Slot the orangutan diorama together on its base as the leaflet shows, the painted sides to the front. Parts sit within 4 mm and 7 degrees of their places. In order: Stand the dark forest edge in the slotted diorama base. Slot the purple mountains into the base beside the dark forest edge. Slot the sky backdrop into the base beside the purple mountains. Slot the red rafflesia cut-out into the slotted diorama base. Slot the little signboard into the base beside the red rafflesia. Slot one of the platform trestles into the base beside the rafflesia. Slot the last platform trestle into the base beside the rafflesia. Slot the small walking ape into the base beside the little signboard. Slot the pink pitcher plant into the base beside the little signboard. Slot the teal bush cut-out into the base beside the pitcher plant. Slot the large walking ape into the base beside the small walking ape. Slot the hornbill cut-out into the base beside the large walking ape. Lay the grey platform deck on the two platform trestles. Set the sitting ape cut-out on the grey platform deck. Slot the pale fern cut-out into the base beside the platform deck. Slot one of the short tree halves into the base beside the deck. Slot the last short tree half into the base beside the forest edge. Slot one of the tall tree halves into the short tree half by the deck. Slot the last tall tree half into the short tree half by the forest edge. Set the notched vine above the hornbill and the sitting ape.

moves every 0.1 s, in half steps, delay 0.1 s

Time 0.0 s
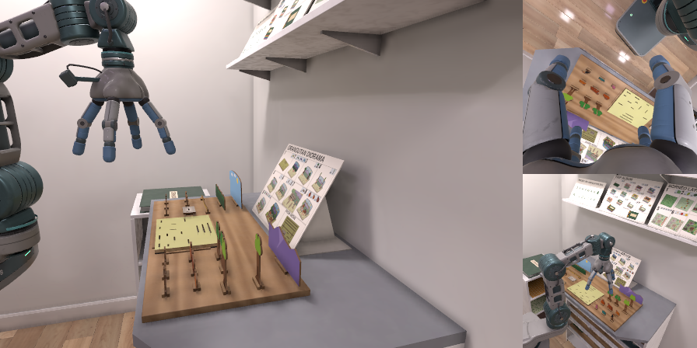C512 R426518425500600500491500600160t500407658i593500658m500593658r407500658e357475421

hold
B500500502
B500500509
B500500519
B500500529
R500500503 B500500537
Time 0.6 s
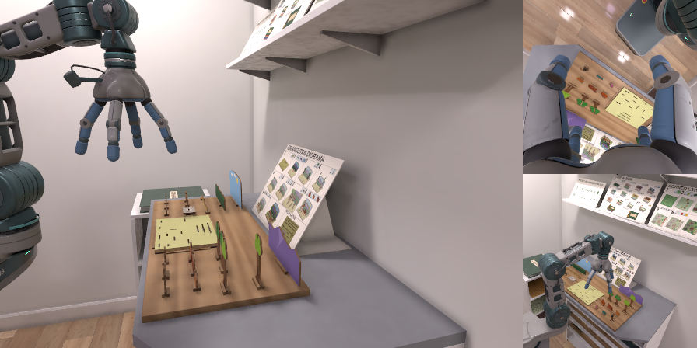C512 R426518429500600500487500599160t500407658i593500658m500593658r407500658e357475422

B500500544
B500500551
B500500558
R499500501 B501500565
B501500570
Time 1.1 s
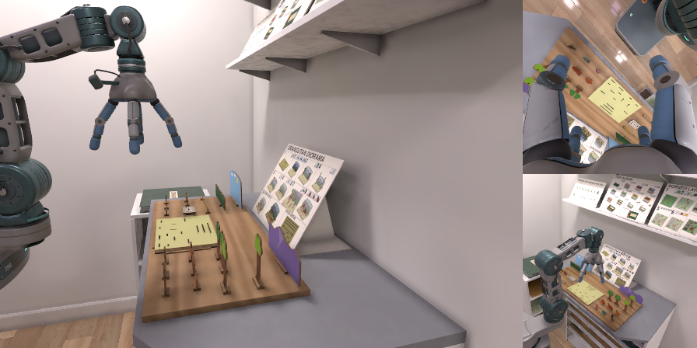C512 R422518452500600500469500595160t500407658i593500658m500593658r407500658e356475432

B500500574
B500500577
B500500580
B500500582
B500500583
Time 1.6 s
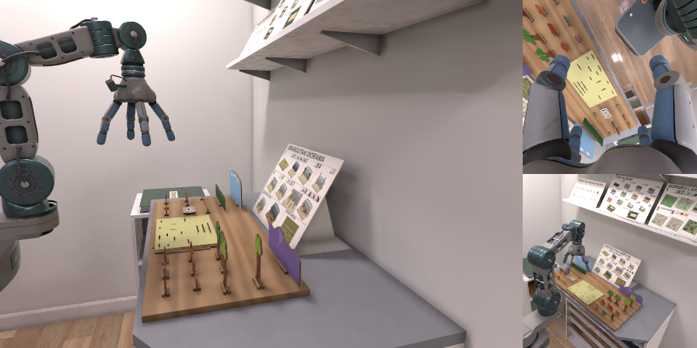C512 R410518485500600500443500582160t500407658i593500658m500593658r407500658e352475446

B501500582
B501500580
B500500577
B500500574
B500500569
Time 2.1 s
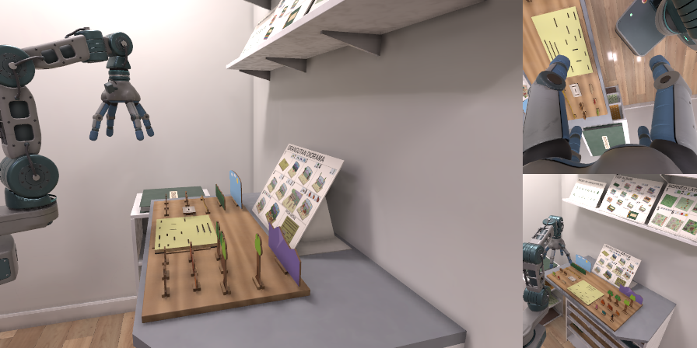C512 R387518514500600500421500561160t500407658i593500658m500593658r407500658e343475460

B500500564
B500500557
B500500550
B500500543
B501500535
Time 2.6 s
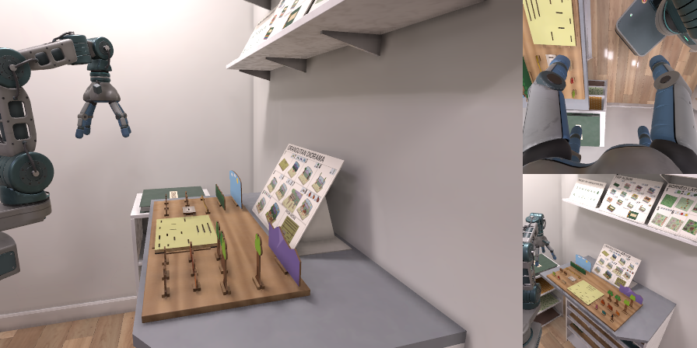C512 R365518529500600500410500543160t500407658i593500658m500593658r407500658e334475468

R501500499 B501500526
R503500500 B500500517
B500500508
R501498499 B502500498
B506500486
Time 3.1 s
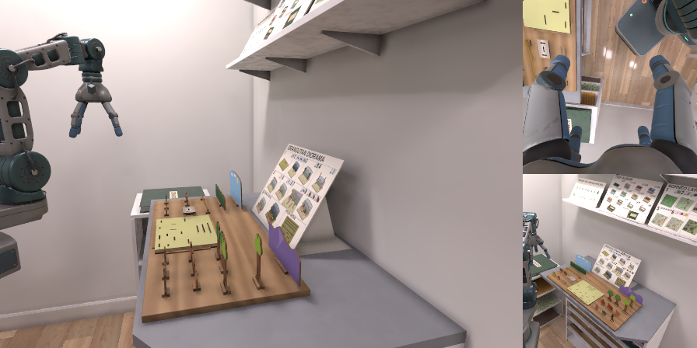C512 R357518534500600500407500536160t500407658i593500658m500593658r407500658e330475470

B512500473
R503502500 B519499461
B524499452
B528498444
R501500499 B532498437
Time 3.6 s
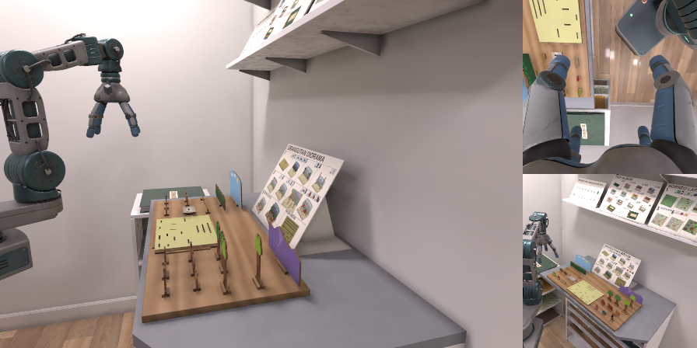C512 R372518534500600500411500546160t500407658i593500658m500593658r407500658e338475474

B536498430
R503500500 B538497426
B539497422
B539497423
B538497426
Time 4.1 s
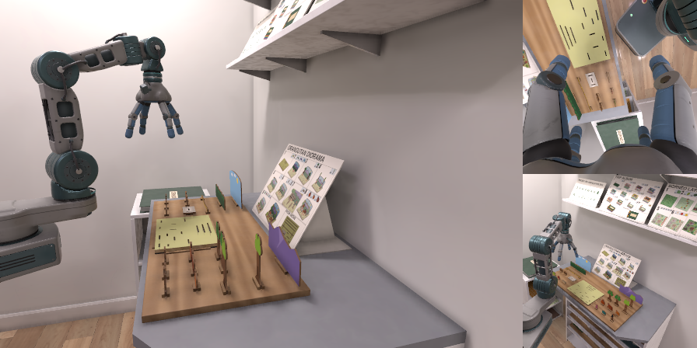C512 R413518528500600500429500570160t500407658i593500658m500593658r407500658e360475480

R500500500 B537497428
B535498433
B531498440
B527498447
B522499457
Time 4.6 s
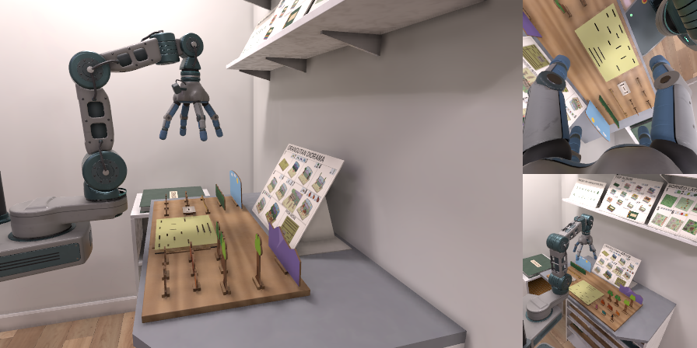C512 R442518515500600500447500585160t500407658i593500658m500593658r407500658e382475481

R499500501 B516499469
B511499479
B505499489
R499500501
hold
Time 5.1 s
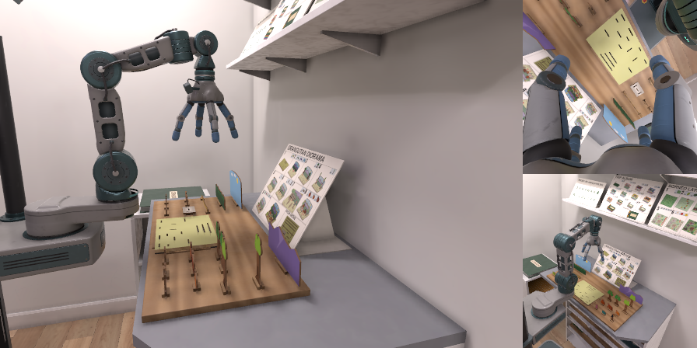C512 R455518507500600500457500590160t500407658i593500658m500593658r407500658e391475480

hold
hold
hold
hold
hold
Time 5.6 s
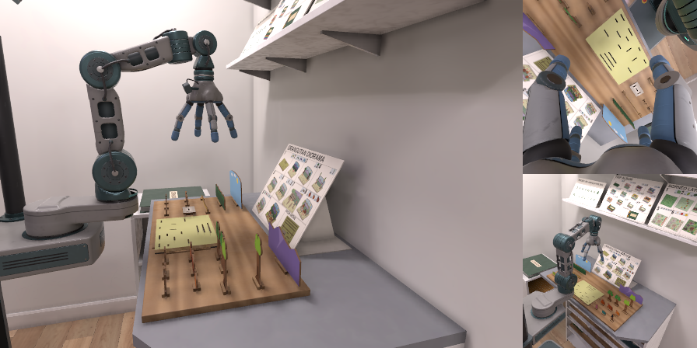C512 R454518507500600500457500590160t500407658i593500658m500593658r407500658e391475480

R501494501t500503500i497500500m500497500r503500500 B500500500
R500488506500502500500t500512500i488500500m500488500r512500500
R500490514500506500500
R501496523500510500500t500511500i489500500m500489500r511500500
R501504534500514500500t500511499i490500499m500490499r510500499
R501512542500516500500t500511500i489500500m500489500r511500500
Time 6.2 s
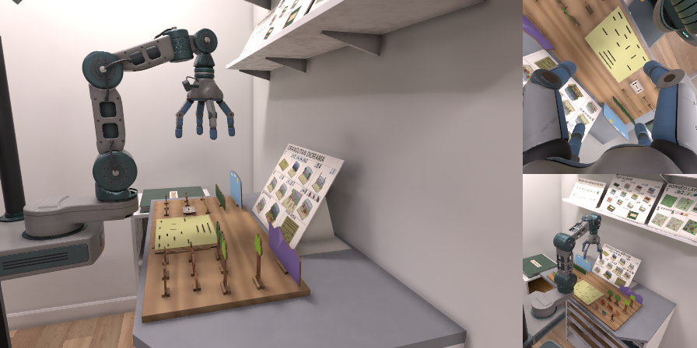C512 R454517509500600500460500592144t500419658i582500658m500582658r418500658e392474481

R501522548500520500500t500511500i489500500m500489500r511500500
R501530551500522500500t500512500i489500500m500489500r511500500
R501534554500522500500t500512500i489500500m500489500r511500500
R502538557500522500500t500511500i489500500m500489500r511500500
R503538555501522499500t500512500i489500500m500489500r511500500
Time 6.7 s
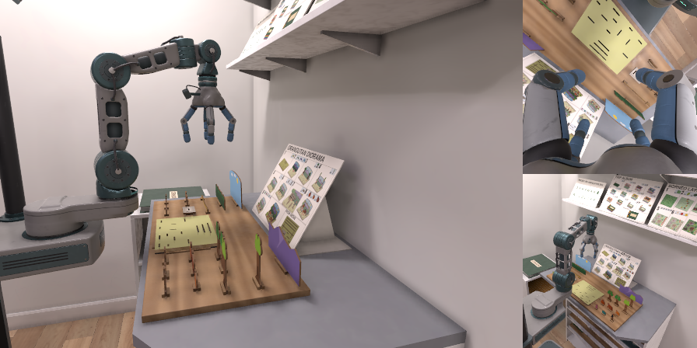C512 R454523522500600500478500597111t500437658i566500658m500566658r434500658e394474488

R501540554501522499500t500512500i489500500m500489500r511500500
R500540552500522500500t500512500i488500500m500488500r512500500
R500542552500522500500t500512500i488500500m500488500r512500500
R501542551500520500500t500512500i488500500m500488500r512500500
R503542549501520499500t500513500i487500500m500487500r513500500
